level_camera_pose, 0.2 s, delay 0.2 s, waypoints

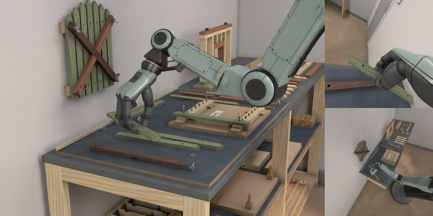R -85 447 1287, 3 100 1, -85 3 -53, 24, tips 20 33 149, 31 76 150, 9 76 150, -13 51 67. Base. Camera 580, -1 29 96, 100 2 0
R479612572503600501415503447024t500500500i500500500m500500500r500500500 B500500500

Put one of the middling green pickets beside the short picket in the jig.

R489611587507600501401507491009t502521494i498491498m499491497
